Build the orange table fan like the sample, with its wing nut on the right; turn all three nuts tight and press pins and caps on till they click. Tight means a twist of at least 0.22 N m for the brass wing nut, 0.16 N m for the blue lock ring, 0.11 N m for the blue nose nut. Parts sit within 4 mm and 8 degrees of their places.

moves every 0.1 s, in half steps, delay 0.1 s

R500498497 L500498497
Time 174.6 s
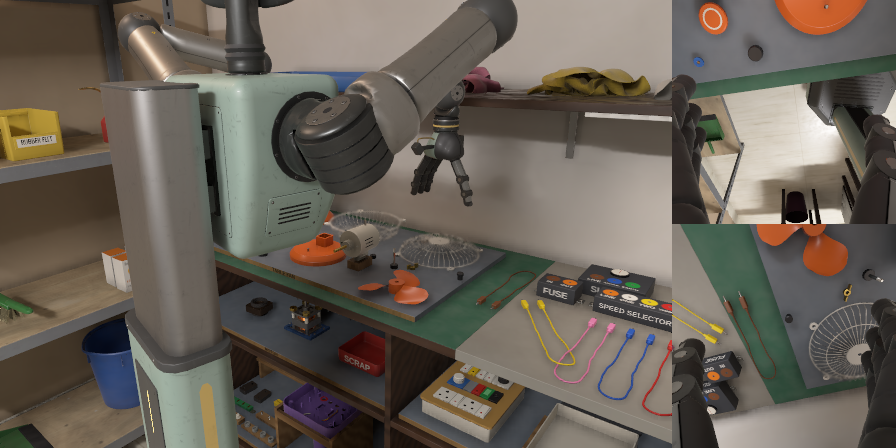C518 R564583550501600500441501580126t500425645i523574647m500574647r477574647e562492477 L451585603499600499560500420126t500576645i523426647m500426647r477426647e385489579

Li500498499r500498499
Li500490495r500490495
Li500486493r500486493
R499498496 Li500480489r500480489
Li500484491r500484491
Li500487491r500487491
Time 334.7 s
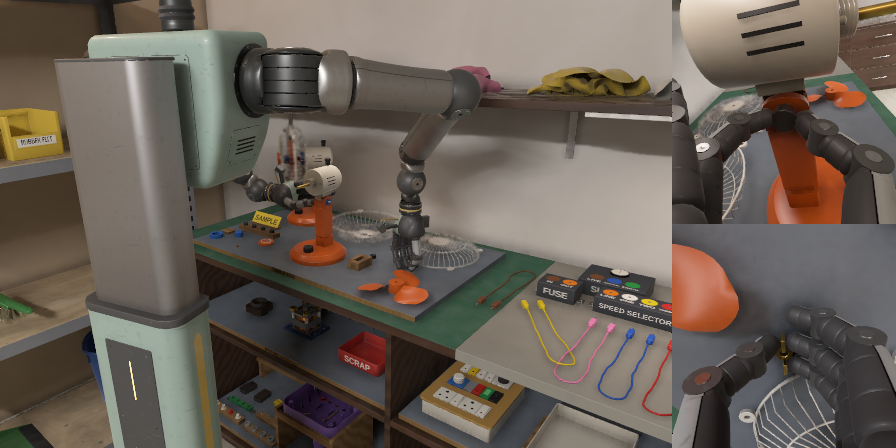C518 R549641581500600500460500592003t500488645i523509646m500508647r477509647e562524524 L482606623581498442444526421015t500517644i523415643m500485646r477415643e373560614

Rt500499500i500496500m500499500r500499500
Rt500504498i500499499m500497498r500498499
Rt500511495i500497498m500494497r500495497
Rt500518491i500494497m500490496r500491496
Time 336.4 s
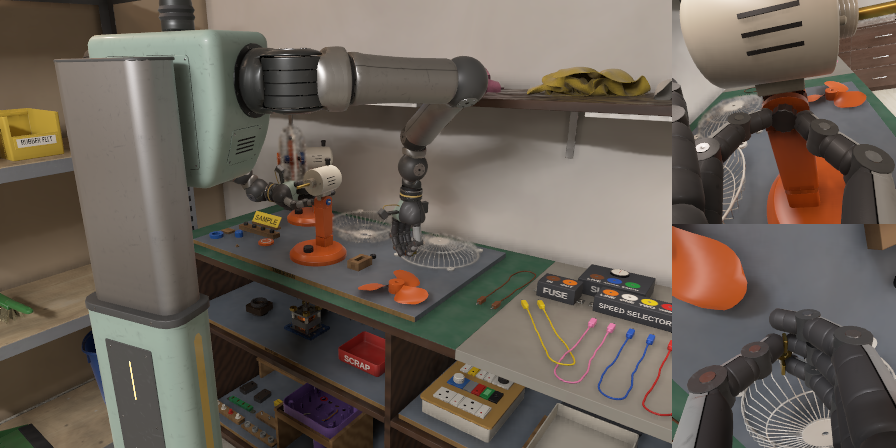C518 R547631582495600505445494583000t500492644i523499643m500508647r477506646e564517519 L482606623581498442444526421015t500517644i523415643m500485646r477415643e373560614

R475482514525434512500e507490478
R475482514529436511500e508490476
R474482513531436510500
R474484513534436507500
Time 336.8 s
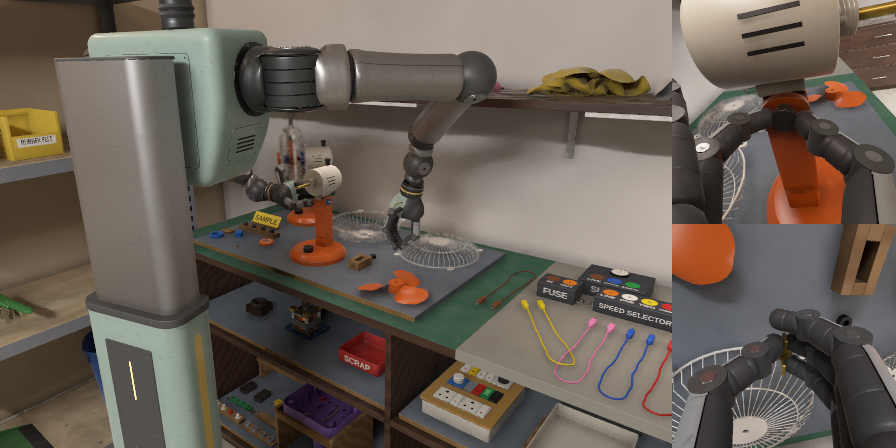C518 R541627586480597517414475545000t500492644i523499643m500508647r477506646e566515513 L482606623581498442444526421015t500517643i523415643m500485646r477415643e373560614

R475482514538438506500
R474484513538438503500t500514493m500486493
R474484513540440502500e504516480
R474484513543442499500
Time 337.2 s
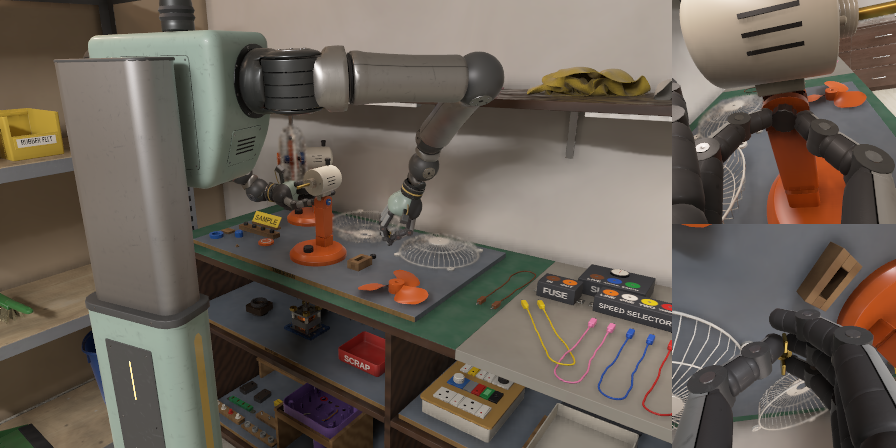C518 R536623589466590529406466494000t500492644i523499643m500508647r477506646e568516506 L482606623581498442444526421015t500517643i523415642m500485646r477415642e373560614

R477484513547444498500
R472482514548446497500
R474484513550448495500
R472484514553450492500
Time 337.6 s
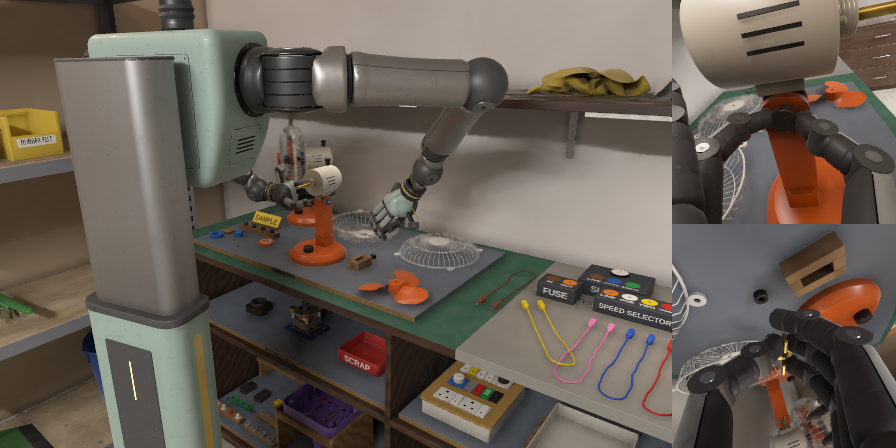C518 R530620593453579539418478447000t500492644i523499643m500508647r477506646e569518502 L482606623581498442444526421015t500517643i523415642m500485646r477415642e373560614

R474484516554452491500
R474484513554454488500
R474484513557456488500
R472484514559460487500
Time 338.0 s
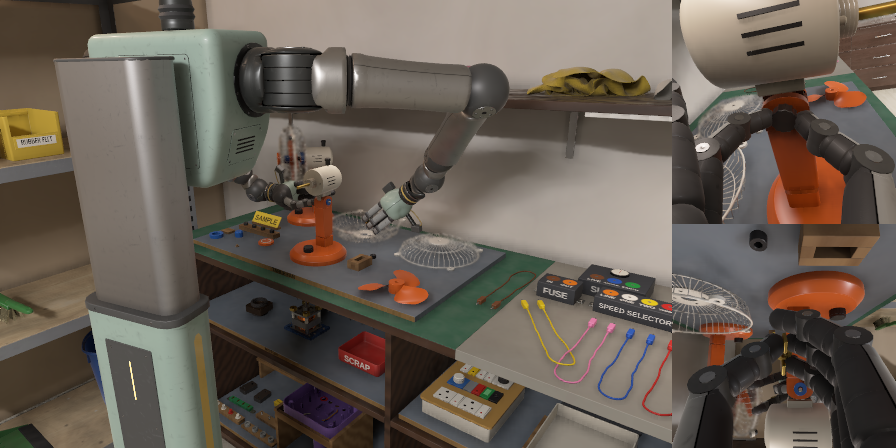C518 R524616597442565549444511418000t500492644i523499643m500508647r477506646e569521500 L482606623581498442444526421015t500517643i523415642m500485646r477415642e373560614

R474484516560464486500
R472484514562466484500
R471484513563468483500
R472484514565472482500
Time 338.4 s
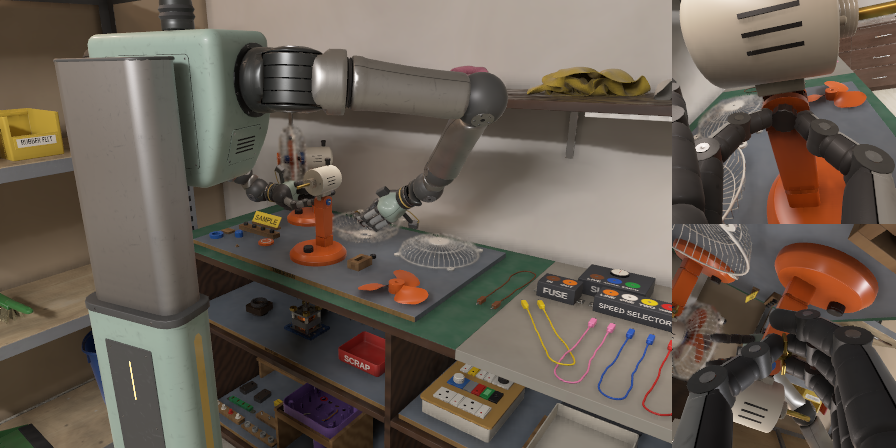C518 R518613601433549556471552420000t500492644i523499643m500508647r477506646e568525501 L482606623581498442444526421015t500517643i523415642m500485646r477415642e373560614

R474484516566474480500
R472484514566478480500
R472484514566480480500
R472486514566484480500m500485493
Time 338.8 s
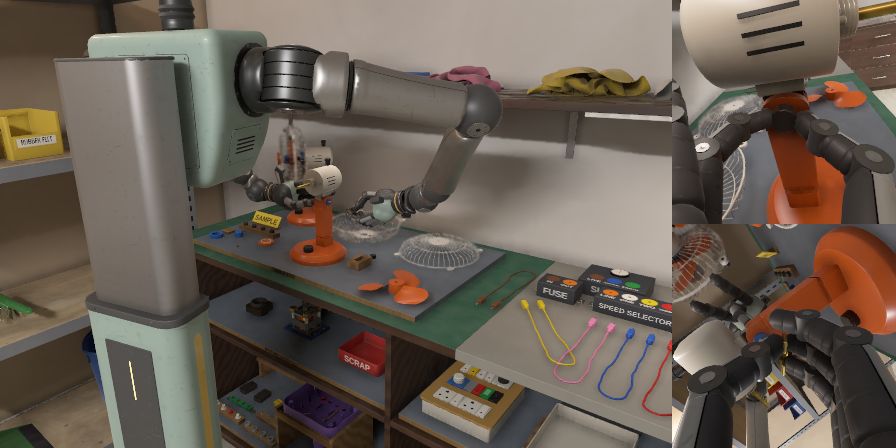C518 R513609604427531561495587450000t500492644i523499643m500508647r477506646e567531503 L482606623581498442444526421015t500517643i523415642m500485646r477415642e373560614

R471486516569486480500
R471486513569490480500
R472484514566494480500
R477488510555498483500
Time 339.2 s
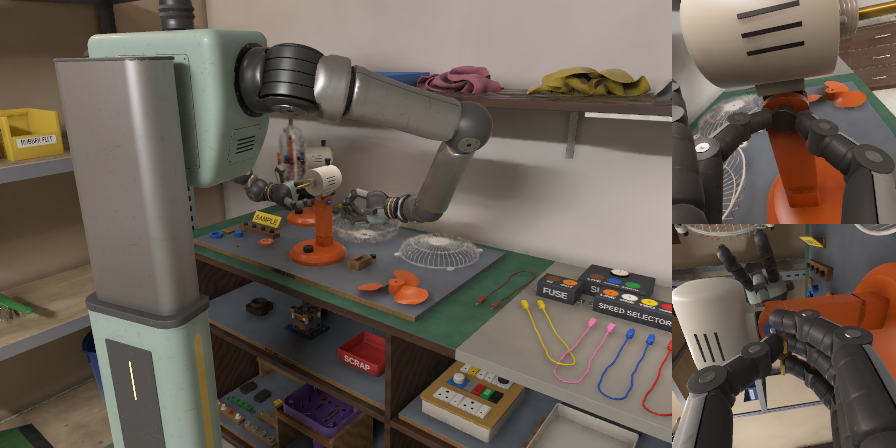C518 R507606608424511564513599499000t500492644i523499643m500508647r477506646e564539508 L482606623581498442444526421015t500517643i523415642m500485646r477415642e373560614

R483492508539500489500
R491494502520500495500
R494496500506500497500
hold
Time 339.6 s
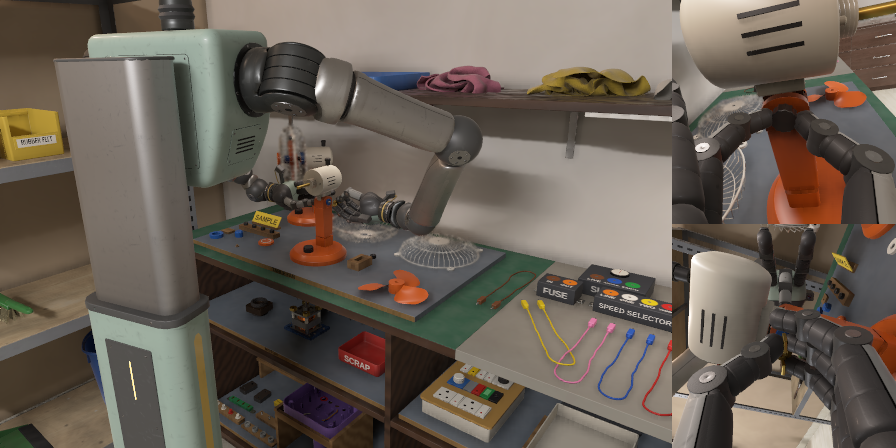C518 R503604610423499564522594528000t500492644i523499643m500508647r477506646e561546511 L482606623581498442444526421015t500517643i523415642m500485646r477415642e373560614

hold
R497498503496502496500
R493496507492504491500
R487496509489504488500
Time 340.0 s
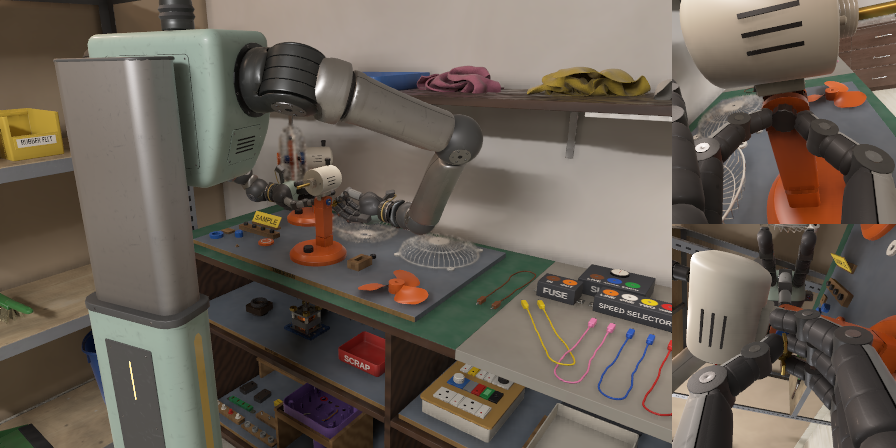C518 R503604611424502565525593526000t500492644i523499643m500508647r477506646e562543511 L482606623581498442444526421015t500517643i523414642m500485646r477414642e373560614

R485498508491504487500
R487498506e502480514
R490498504
hold
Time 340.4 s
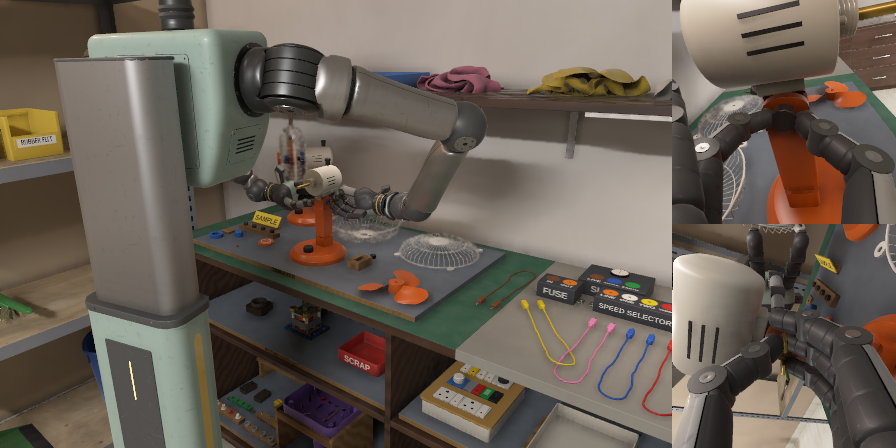C518 R501604613426510566532593521000t500492644i523499643m500508647r477506646e563538513 L482606623581498442444526421015t500517643i523414642m500485646r477414642e373560614

R496498501t500513494m500484492
hold
hold
hold
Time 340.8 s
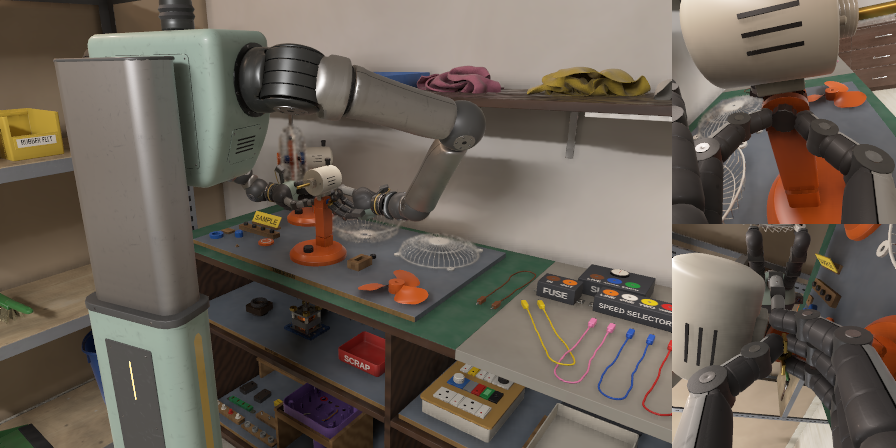C518 R500604613426510566532593521000t500492644i523499643m500508647r477505646e563538513 L482606623581498442444526421015t500517643i523414642m500485646r477414642e373560614

R497498500
R496498501
R496498501
R497498500
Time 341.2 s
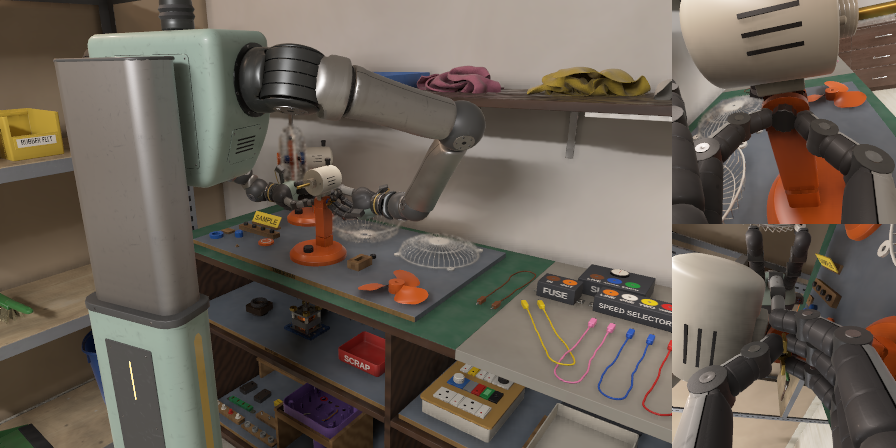C518 R499604613426510566531593521000t500492644i523499643m500507647r477505646e562538514 L482606623581498442444526421015t500517643i523414642m500485646r477414642e373560614

R497498500
hold
hold
R499502501465502527500
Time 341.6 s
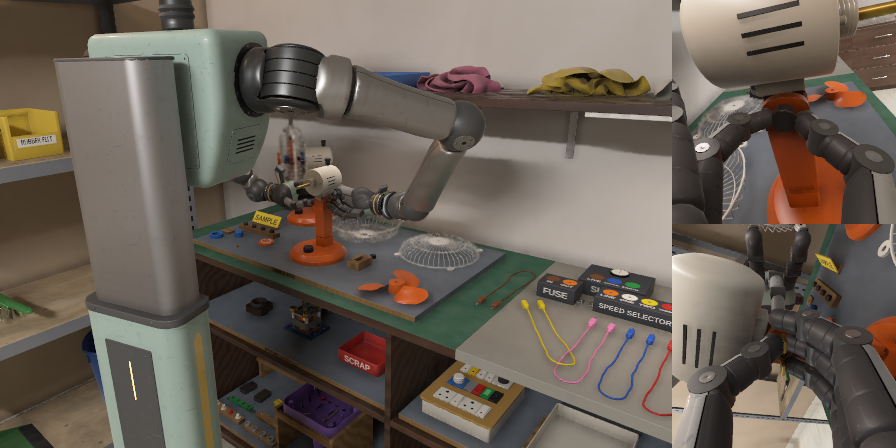C518 R499604614426510566531593521000t500492644i523499643m500507647r477505646e562539514 L482606623581498442444526421015t500517643i523414642m500485646r477414642e373560614

R499506501430502556500
R499510499415500567500
R497510497413500568500
R494508497415500567500
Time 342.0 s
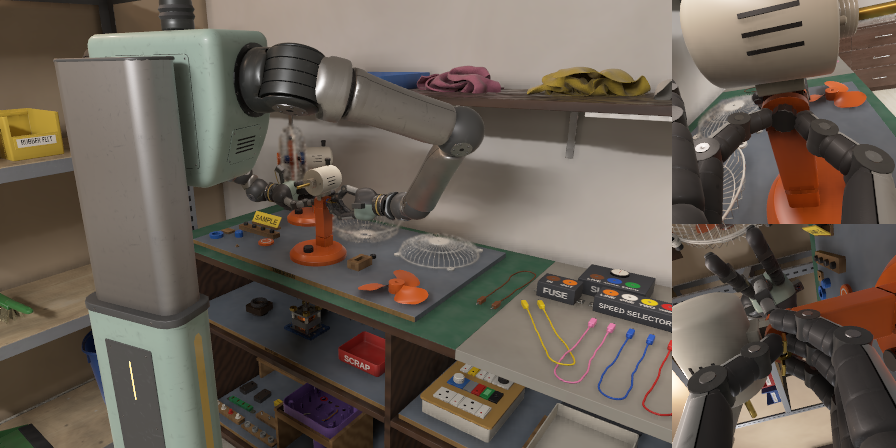C518 R499606613421511560487593466000t500491644i523499643m500507647r477506646e562543512 L482606623581498442444526421015t500517643i523414642m500485646r477414642e373560614

R495508494416500568500
R493506493416500568500e486534499
R492504491415500567500
R491502490416500566500
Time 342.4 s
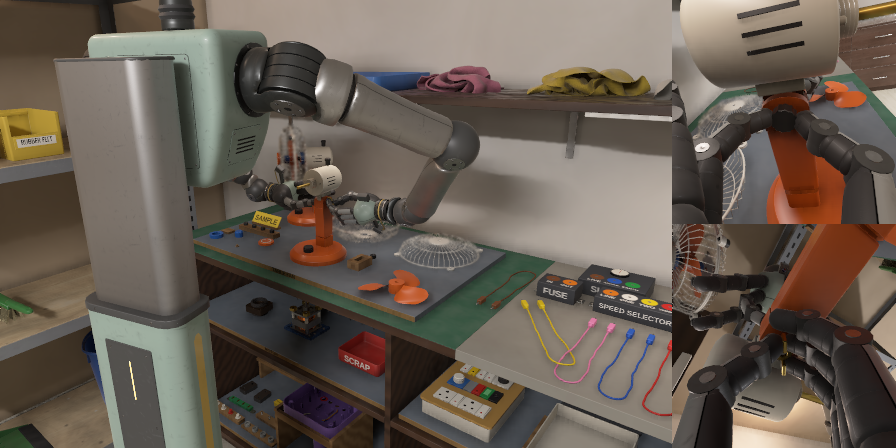C518 R498608612417505555451540422000t500491644i523499643m500507647r477506646e559549511 L482606623581498442444525421015t500517643i523414642m500485646r477414642e373560614

R491500490415500567500
R491498490415500567500
R491496490416500568500
R491492490416500568500
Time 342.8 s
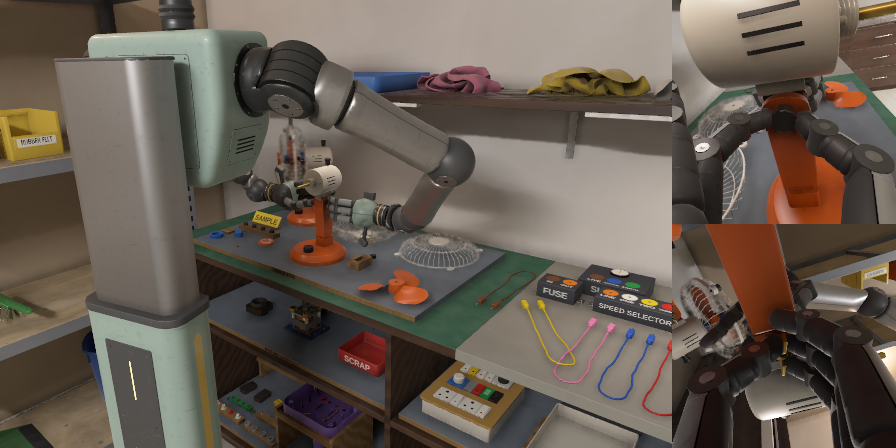C518 R497608611416498554448472419000t500491644i523499643m500507647r477506646e557556507 L482606623581498442444525421015t500517643i523414642m500485646r477414642e373560614

R492490491416500568500
R493488493418500567500
R495488494418500567500e488524473
R496486496416500568500
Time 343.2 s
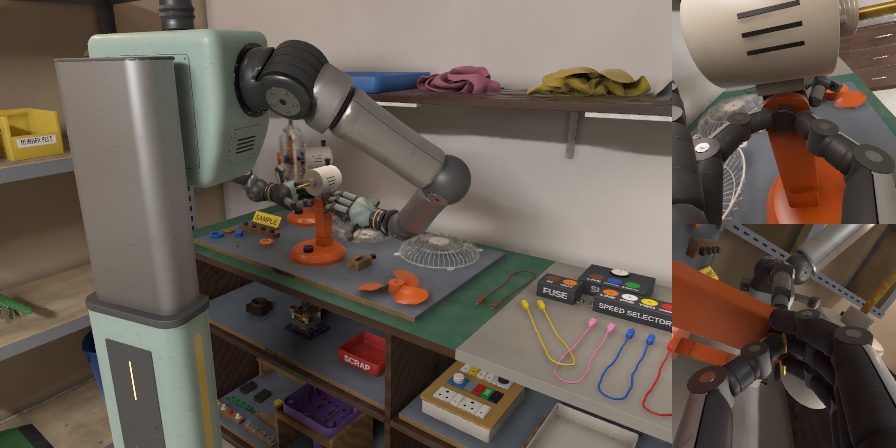C518 R496606609420490559485408464000t500491644i523499643m500507646r477505646e553564499 L482606623581498442444526421015t500517643i523414642m500485646r477414642e373560614

R497486497416500568500
R500486500418500567500
R501486501422500563500
R500490500450500540500 Lt500473486m500542473
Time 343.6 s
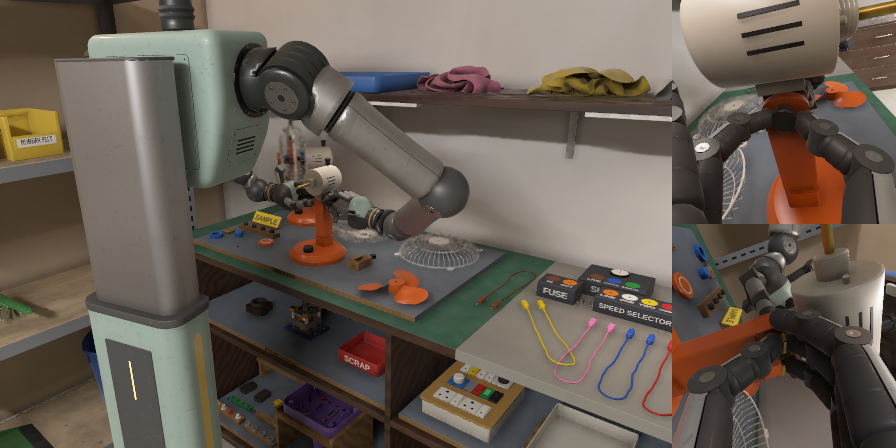C518 R496603609426490566534409523000t500491644i523499643m500507646r477505646e551568491 L482606623581498442444526421015t500517643i523414642m500485646r477414642e373560614

hold
hold
hold
R500498497
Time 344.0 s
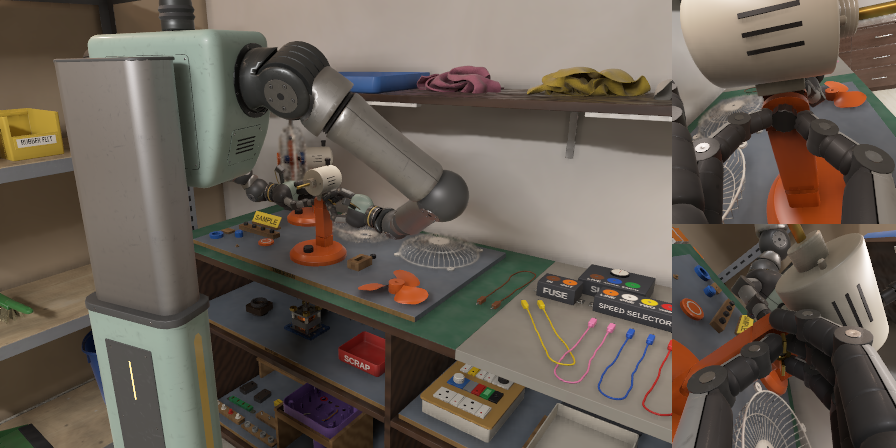C518 R496603609426490567539413530000t500491644i523499643m500507646r477505646e550568490 L482606623581498442444525421015t500517644i523414642m500485646r477414642e373560614

R502498496
hold
R504498496
hold
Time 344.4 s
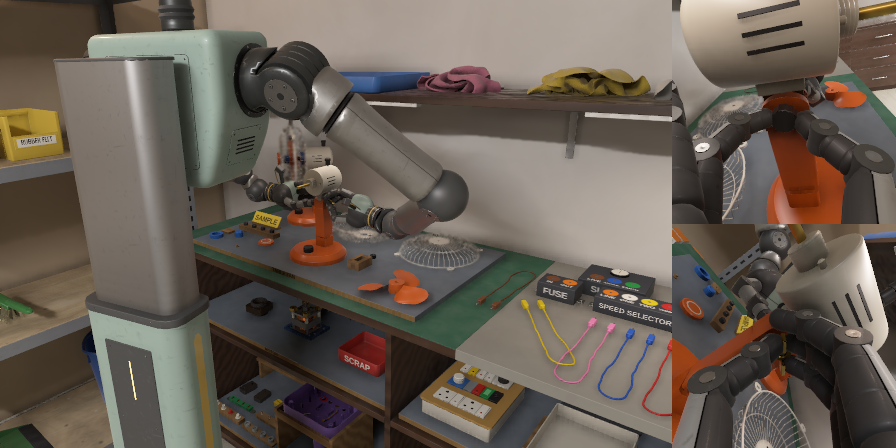C518 R496603609426490567539413530000t500491644i523499643m500507647r477505646e550568490 L482606623581498442444526421015t500517644i523414642m500485646r477414642e373560614

hold
R502498496500500500500
hold
Rt500511495m500488494r500494498
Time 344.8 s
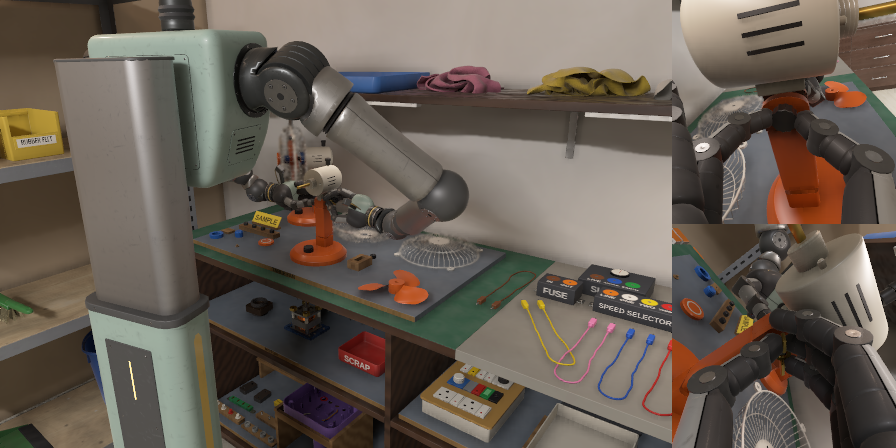C518 R496603609426490567539413530000t500491644i523499643m500507647r477505646e550568490 L482606623581498442444526421015t500517644i523414642m500485646r477414642e373560614

Rt500504498m500496498r500498499
Rt500499500m500501500r500501500
Ri500501500
R502498496i500502500m500501500r500501500
Rt500500499m500501500r500501500
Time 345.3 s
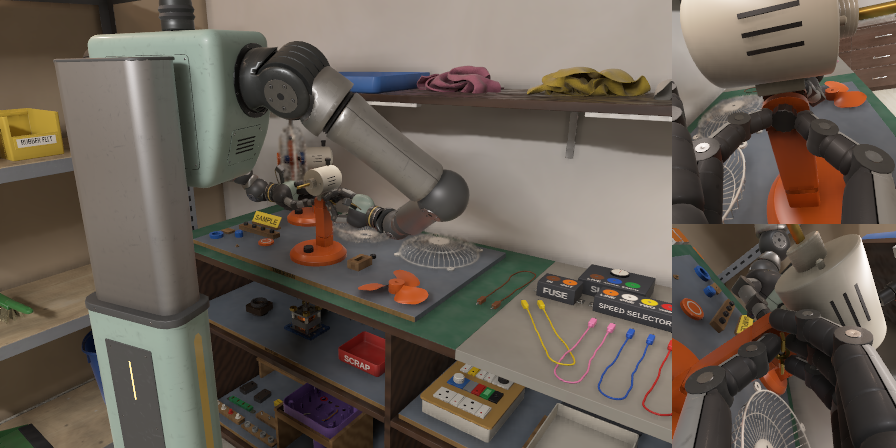C518 R496603609426490567539413530002t500489645i523499643m500509647r477506646e551568490 L482606623581498442444526421015t500517644i523413642m500485646r477413642e373560614

Rt500498500i500504501m500503500r500503500
Rt500494500i500509502m500506500r500507500
Rt500493500i500511503m500505500r500507500
Rt500495500i500510503
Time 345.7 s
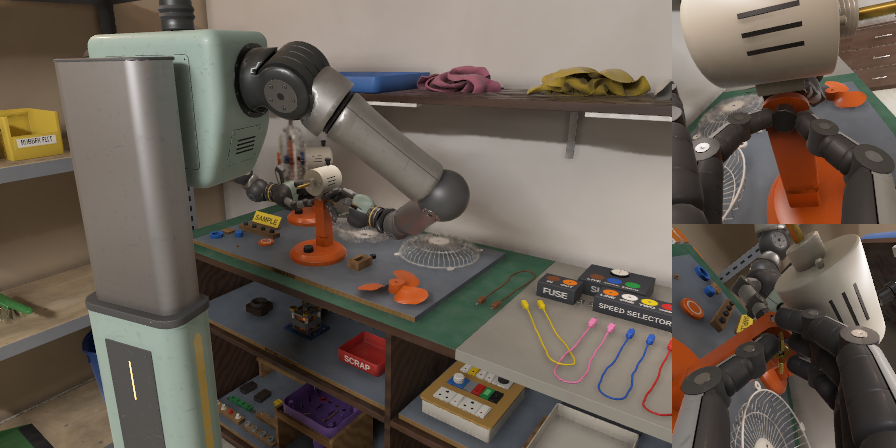C518 R496603609426490567539413530010t500485645i523507644m500513647r477511646e551568490 L482606623581498442444526421015t500517644i523413642m500485646r477413642e373560614

Rt500499500i500507502
hold
R499498499499498499500i500503501
R504498496493494493500r500501500
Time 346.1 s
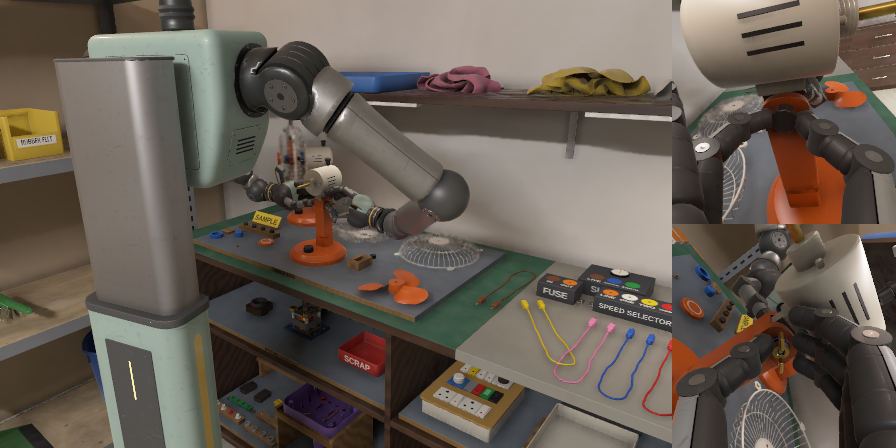C518 R496603609426491567539413530013t500483645i523513646m500514647r477514646e551568490 L482606623581498442444526421015t500517644i523413642m500485646r477413642e373560614

R510500493487490485500
R513498488491492487500
R513500485502496490500
R508504488534498472500
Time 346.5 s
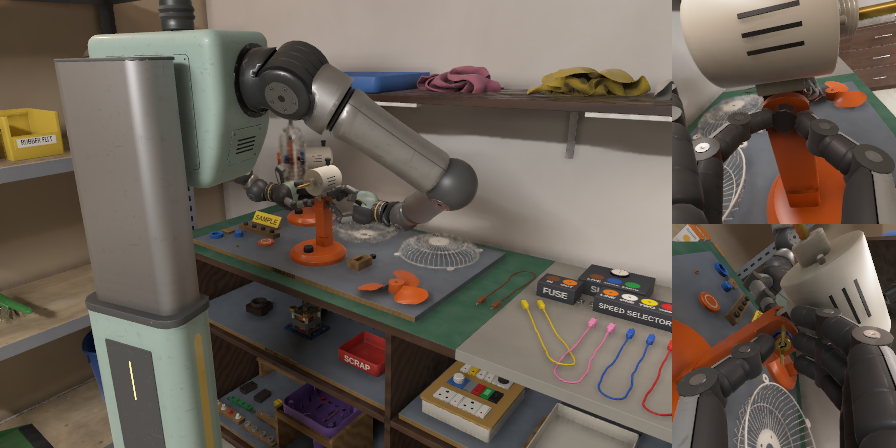C518 R499603607423500563530412537013t500484645i523514647m500514647r477514646e554563491 L482606623581498442444526421015t500517644i523413642m500485646r477413642e373560614

R502506493565500449500e509484513
R497506497579500438500
R499508499581500434500
R500508500582500433500
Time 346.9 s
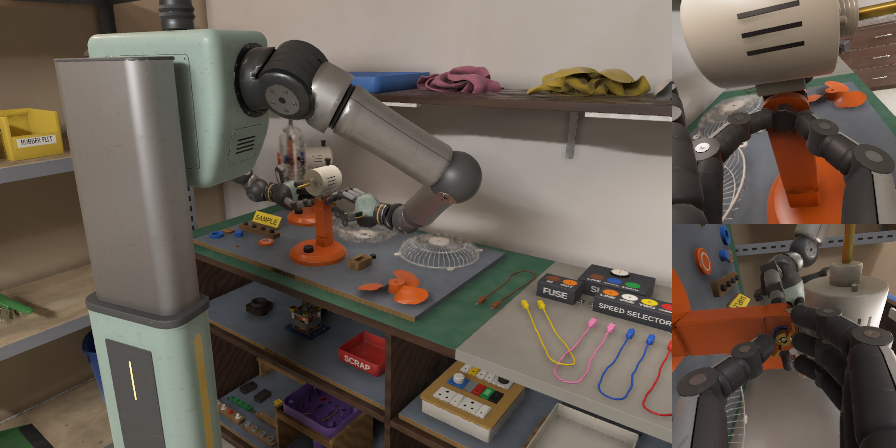C518 R500605606422500563494400492013t500484645i523514647m500514647r477514646e556560492 L482606623581498442444526421015t500517644i523413642m500485646r477413642e373560614

R501508501584500434500
R500506503584500434500
R501506504584500434500
R503504506584500434500
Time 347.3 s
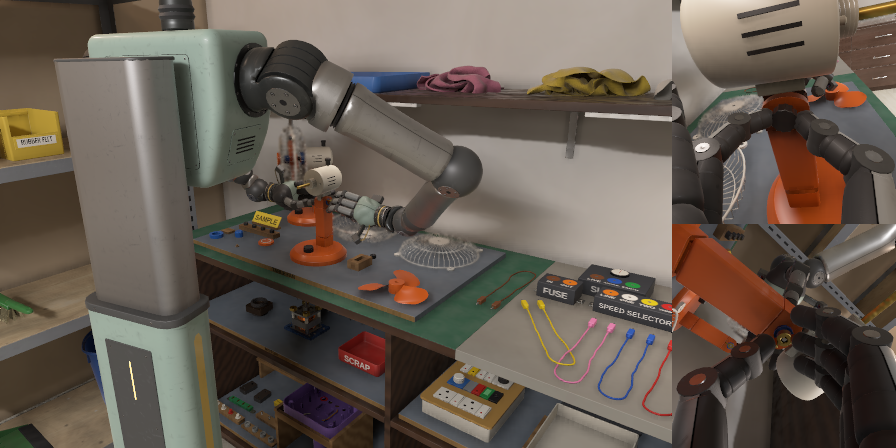C518 R500607607422500563452436440013t500484645i523514647m500514647r477514646e557558495 L482606623581498442444526421015t500517644i523413642m500485646r477413642e373560614

R504502504584500434500
R505500506581502434500
R504498507581502434500e505484526
R503496506584500434500e504484529
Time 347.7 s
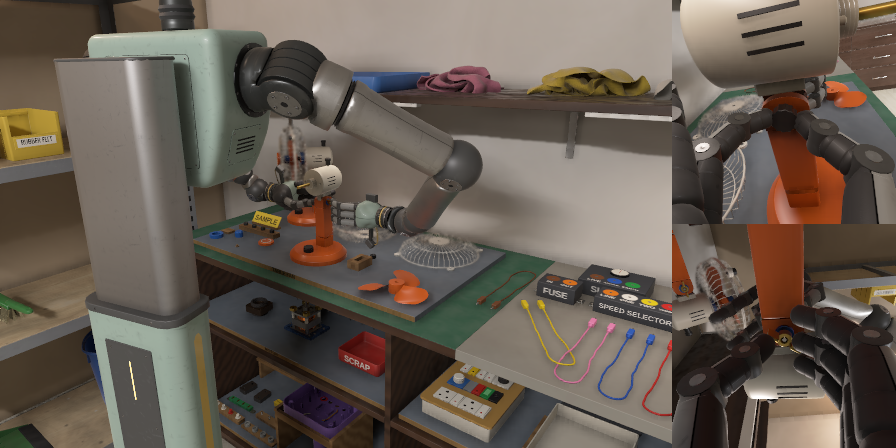C518 R501608609422500563438519424013t500484645i523514647m500514647r477514646e559555500 L482606623581498442444526421015t500517644i523413642m500485646r477413642e373560614

R505494506584500434500
R504494504584500434500
R501492504576500438500
R493494507547500462500
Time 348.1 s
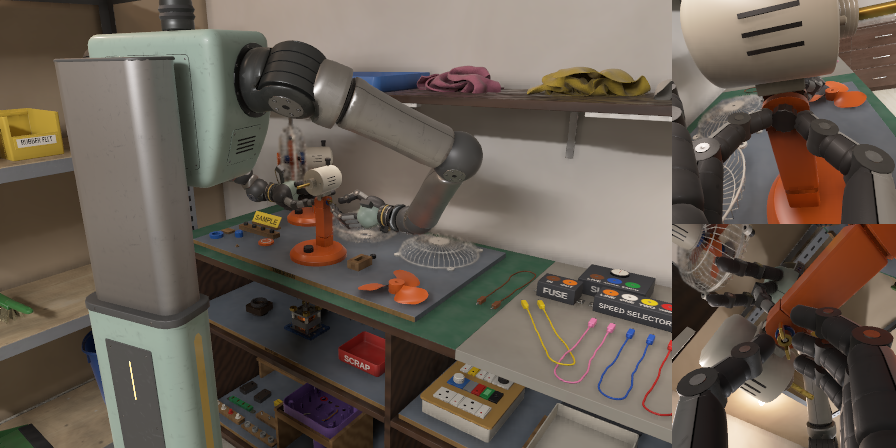C518 R503607610422500563465582456013t500484645i523514647m500514647r477514646e560551505 L482606623581498442444526421015t500517644i523413642m500485646r477413642e373560614

R485496511518500487500
R483498511
R484498509
R487498506
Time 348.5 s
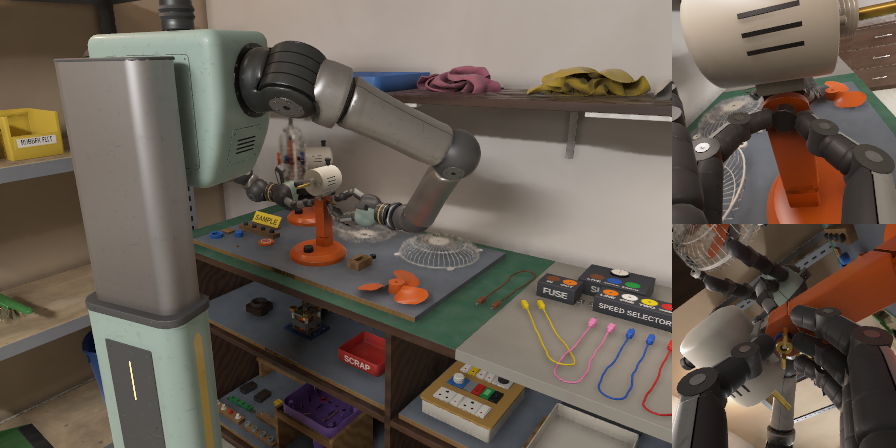C518 R500606612422500563470588463013t500484645i523514647m500514647r477514646e559552507 L482606623581498442444526421015t500517644i523413642m500485646r477413642e373560614

Rt500501501i500498500m500498500r500499501
Rt500504500i500495500m500494500r500496500
R499498499t500505500
Rt500506500i500494500m500494500r500495500
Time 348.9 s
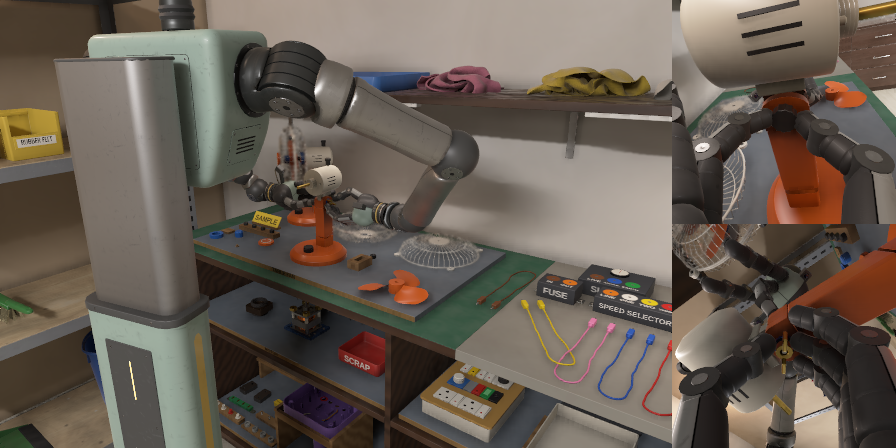C518 R499606613422500563470588462007t500486645i523511647m500510647r477512646e559552508 L482606623581498442444526421015t500517644i523413642m500485646r477413642e373560614

Rt500505500i500494500m500494500r500495500
Rt500505500i500494500m500499499
R499498499t500499500r500495500
Rt500505498i500498499m500495498r500498499
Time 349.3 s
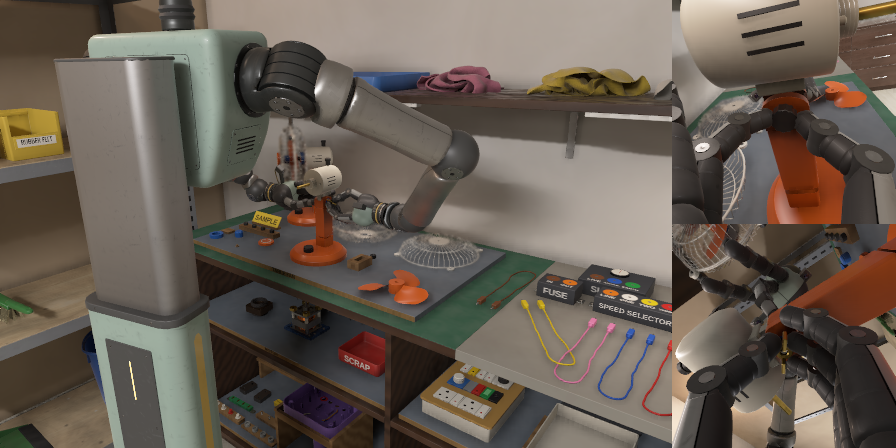C518 R499606613422500563470587462003t500489646i523505647m500510647r477508647e559552508 L482606623581498442444526421015t500517644i523413642m500485646r477413642e373560614

Rt500512494i500495497m500490496r500495497
Rt500519490i500493495m500487495r500493496
R499498499494500505500t500514493i500495497m500489496r500494497
R496502496465500527500
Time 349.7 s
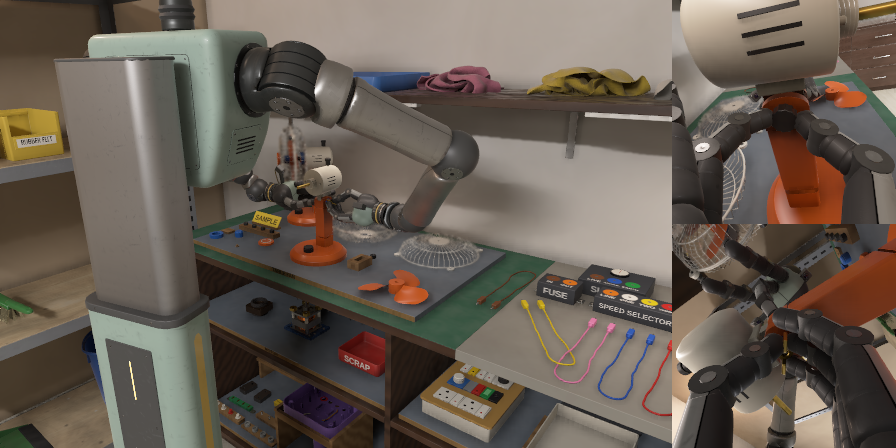C518 R499606613422500563468586461000t500492644i523499643m500509647r477507646e559552508 L482606623581498442444526421015t500517644i523413642m500485646r477413642e373560614

R495504494435500551500m500488495
R492504491421500562500r500493497
R492502491418500564500
R491500490416500566500t500513494e495514488
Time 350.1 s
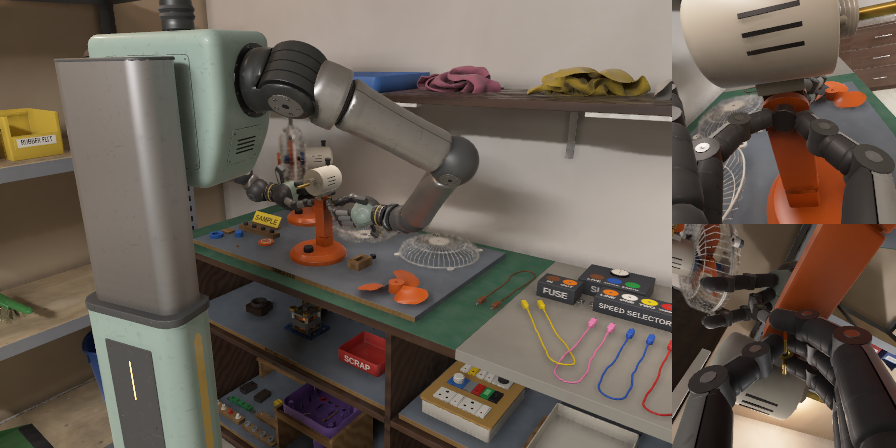C518 R498608612422500563444545430000t500492644i523499643m500508647r477507646e558555505 L482606623581498442444526421015t500517644i523413642m500485646r477413642e373560614

R491498490418500567500t500512494e495512488
R492496491418500567500t500514493i500499500m500487495r500493497
R492496491418500564500t500516492i500498499m500486494r500492496
R492492491418500564500t500514493i500499500m500487495r500492497
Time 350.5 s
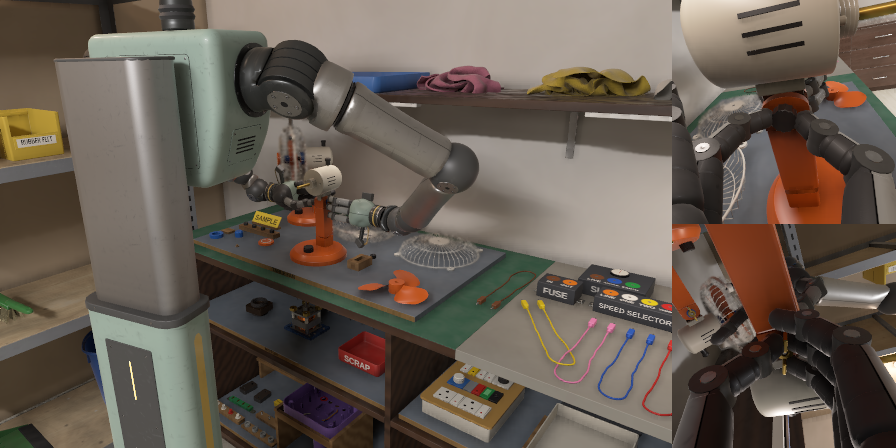C518 R497608610422500563443459429000t500492644i523498643m500508647r477506646e557558500 L482606623581498442444526421015t500517644i523413642m500485646r477413642e373560614

R493490493416500566500t500512494m500488495r500494497
R495490494418500567500t500513493m500487494r500493497
R495490494419500566500t500515492i500499499m500486494r500492496
R496488496419500566500t500517491i500498499m500485493r500490496
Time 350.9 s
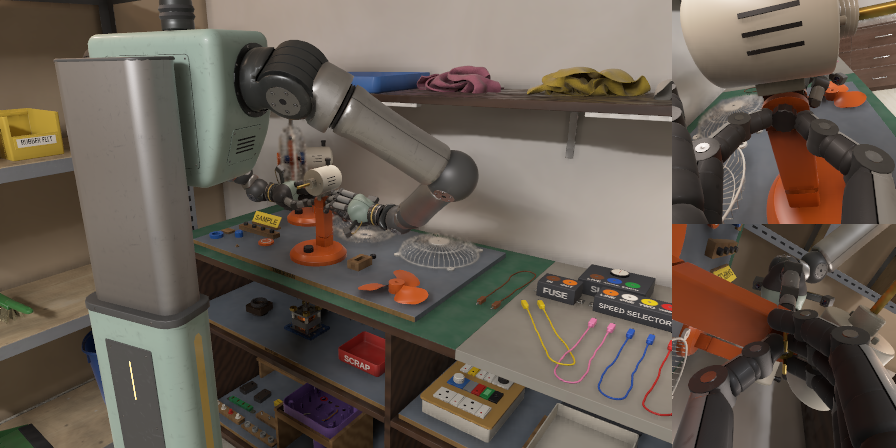C518 R496606609422500563472410466000t500492644i523498643m500508647r477507646e556560496 L482606623581498442444526421015t500517644i523413642m500485646r477413642e373560614

R497488497416500566500t500512494i500501500m500488495r500493497e495510494
R500488500416498566500e494508497
R501488501424500562500t500511495i500502501r500494497e492512497
R500492500452500539500
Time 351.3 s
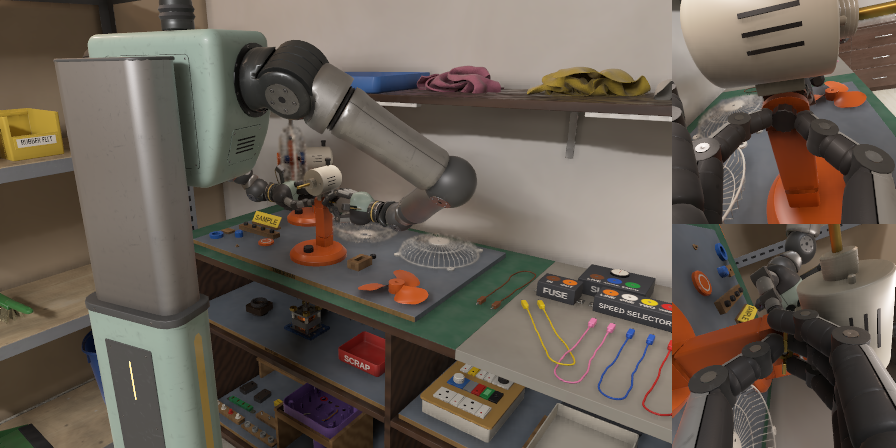C518 R496604609422500563525408531000t500492644i523498643m500508647r477506646e554563493 L482606623581498442444525421015t500517644i523413642m500485646r477413642e373560614

hold
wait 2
Rt500506497m500494498r500497499
Rt500499500m500499500r500500501
Rm500501500r500501500
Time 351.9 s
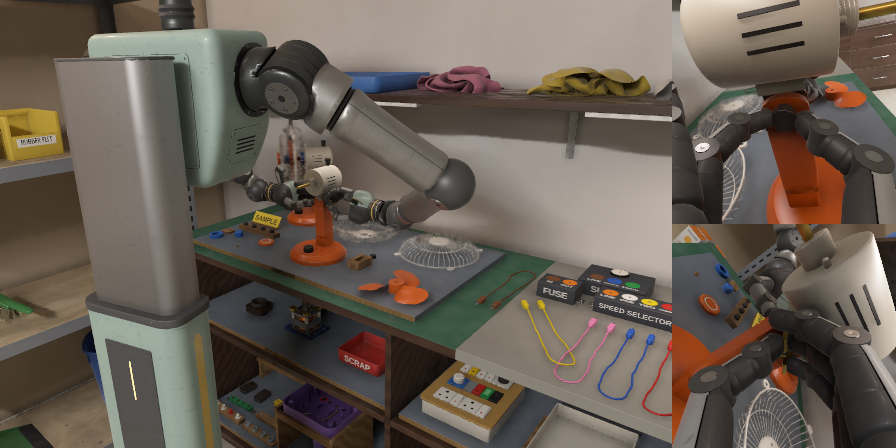C518 R496603609422500563530412538000t500492644i523498643m500508647r477507646e554563493 L482606623581498442444526421015t500517644i523413642m500485646r477413642e373560614

Ri500501500
Rt500500499i500502500m500501499r500501499
Rt500499500i500503500m500501500r500502500
Rt500495500i500506501m500506500r500506500
Rt500493500i500511502r500508500
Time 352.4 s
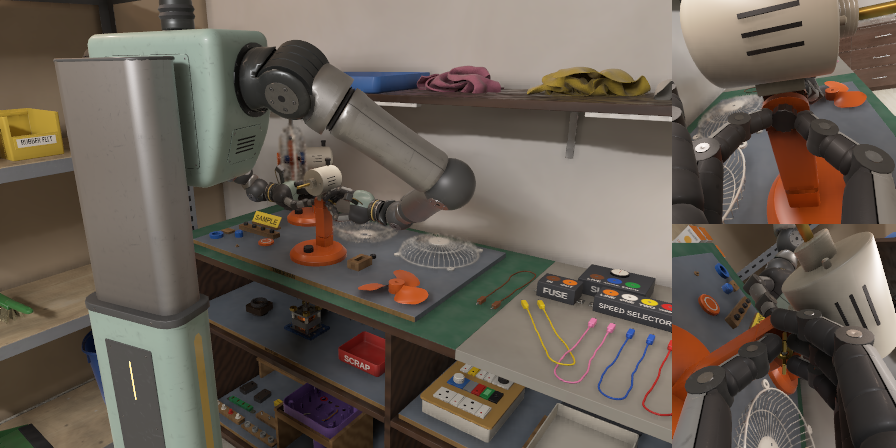C518 R496603609422500563530412538003t500489644i523500643m500510647r477508646e554563493 L482606623581498442444526421015t500517644i523413642m500485646r477413642e373560614

Rt500492500i500511502m500504499r500507500
Rt500496500i500510502r500503500
Rt500499501i500506502r500500501
hold
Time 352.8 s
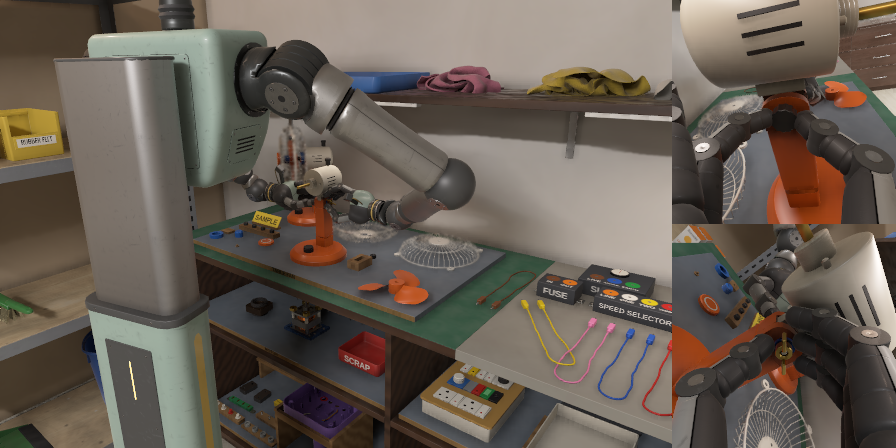C518 R496603609422500563530412538014t500483645i523512645m500515646r477515646e554563493 L482606623581498442444526421015t500517644i523413642m500485646r477413642e374560614

R502498496i500503501
R509498489499500501500t500501500i500503501
R515498487
R515500487i500501500
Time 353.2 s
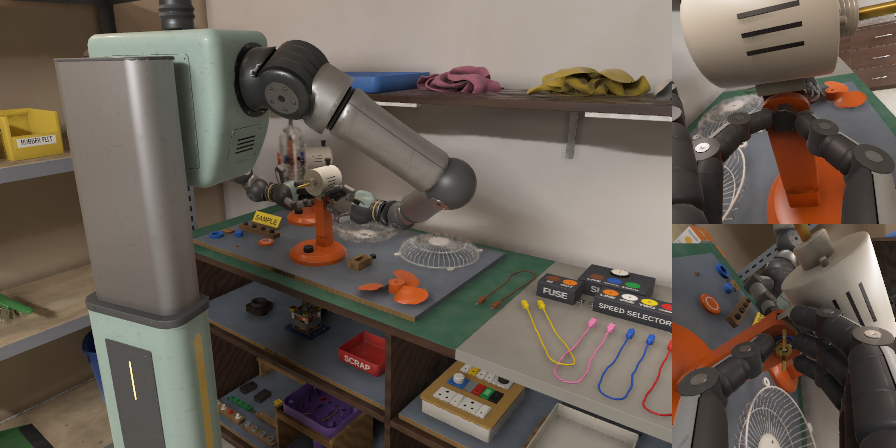C518 R498603608422500563531413538014t500484645i523515646m500515646r477514647e554563491 L482606623581498442444526421015t500517644i523413642m500485646r477413642e373560614

R510502488519500485500
R505504490551500458500
R500506494573500441500
R497508497582500436500
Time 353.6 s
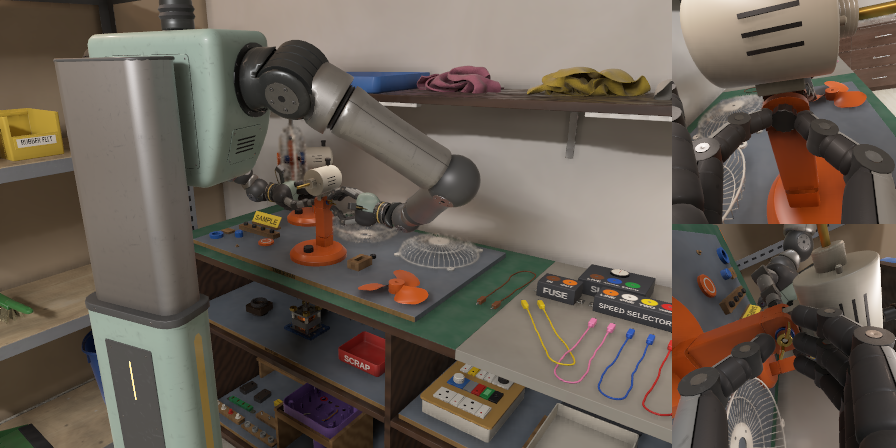C518 R499605606422500563506400508013t500484645i523515646m500515646r477514647e556561491 L482606623581498442444526421015t500517644i523413642m500485646r477413642e373560614

R497508500582500436500
R499508501584500434500
R501506501584500434500
R503506503582500433500e507486523
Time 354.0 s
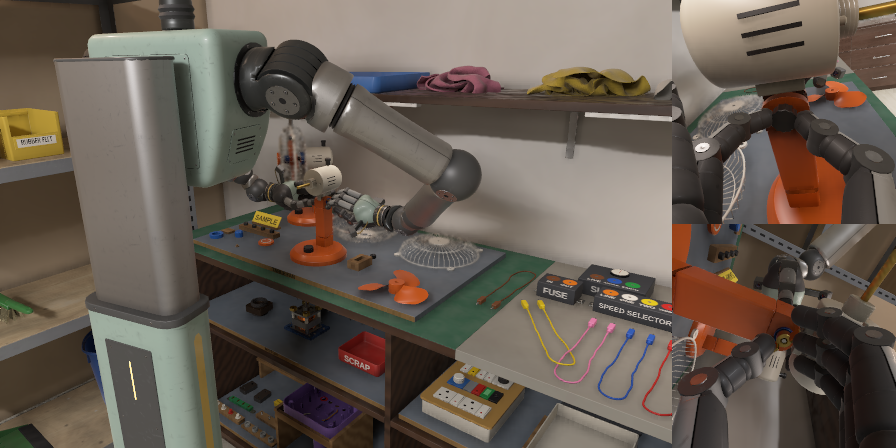C518 R500606606422500563465417457013t500484645i523515646m500515646r477514647e557559493 L482606623581498442444526421015t500517644i523413642m500485646r477413642e374560614

R501506504582500433500
R503504506584500434500
R504502504584500434500
R505498506582500436500
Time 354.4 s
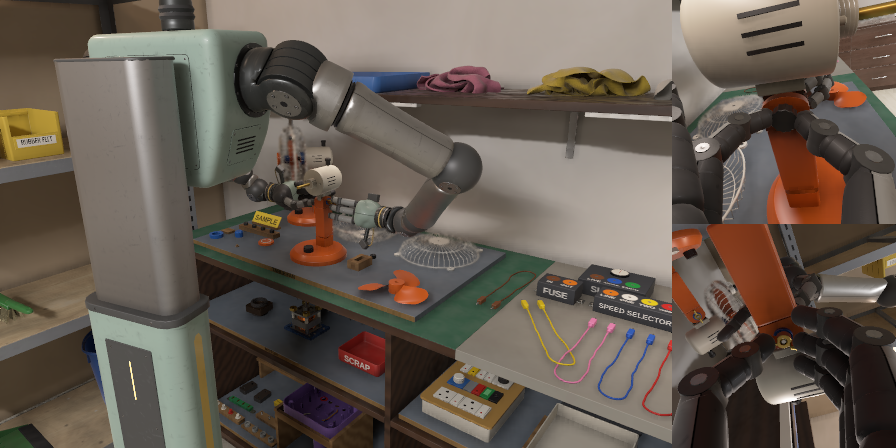C518 R501608608422500562439481423013t500484645i523515646m500515646r477514647e558557498 L482606623581498442444526421015t500517644i523413642m500485646r477413642e373560614

R504496507582500436500
R504496507582502436500
R504494504584502434500e505484526
R503492503584500434500
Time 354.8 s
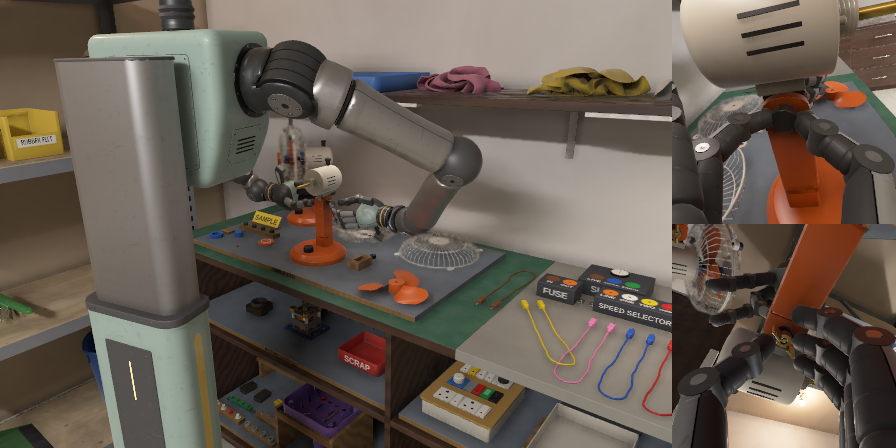C518 R502608609422500563447555435013t500484645i523515646m500515646r477514647e559554501 L482606623581498442444526421015t500517644i523413642m500485646r477413642e373560614

R498492507565500449500
R490496509529500476500
R483498511507500493500
R481498512
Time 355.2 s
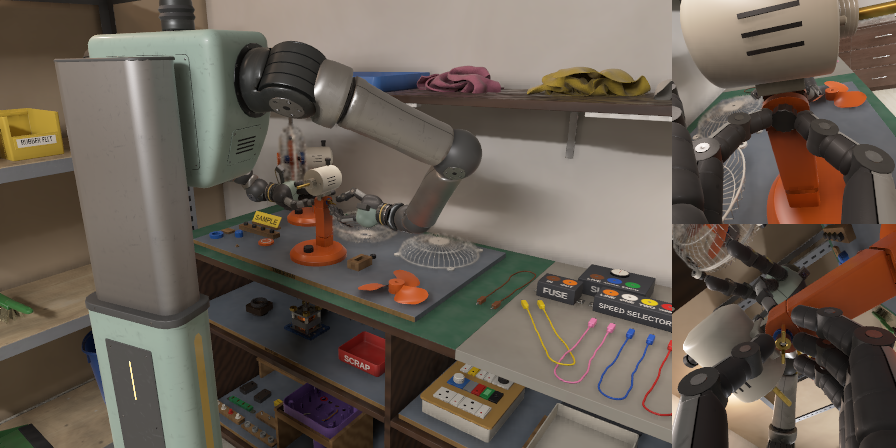C518 R501607612422500563470587462013t500484645i523515646m500515646r477514647e559552506 L482606623581498442444526421015t500517644i523413642m500485646r477413642e373560614

R485498508
R493498504
Rt500504500i500497500m500497500r500496500
R499498499t500505500i500496500m500496500r500495500
